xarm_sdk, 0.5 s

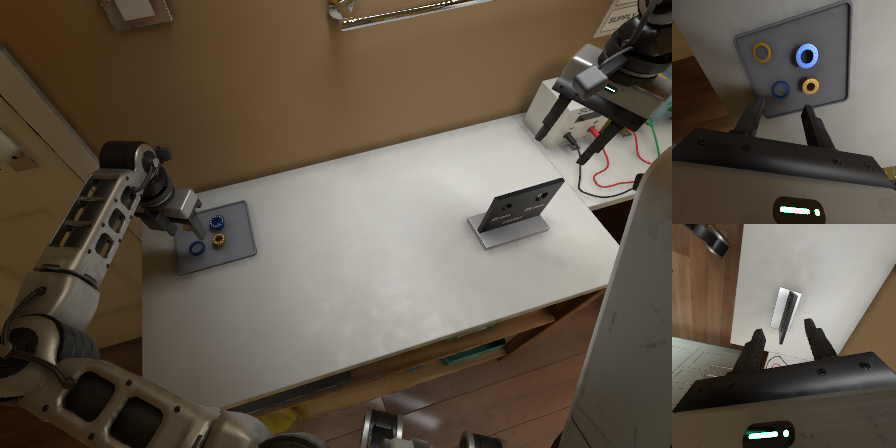R 536 -52 288, -3 10 -99, 51 86 8, 55. L 390 571 80, 4 -2 -100, 3 -100 2, 52. Base. Camera 84 174 690, 52 15 -84, 22 -98 -4
right.set_servo_cartesian([535.6, -51.7, 287.7, 175.6, -4.3, 149.7])
right.set_gripper_position(426)
left.set_servo_cartesian([390.3, 570.9, 80.1, 179.0, -2.1, 1.6])
left.set_gripper_position(404)
base.move(0.0, 0.0, 0.0)

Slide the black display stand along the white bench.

right.set_servo_cartesian([581.5, -68.5, 170.6, 179.3, -4.5, 122.8])
left.set_servo_cartesian([390.0, 575.9, 49.4, 180.3, -0.3, 0.0])
left.set_gripper_position(323)
base.move(-0.2, 0.0, 0.0)
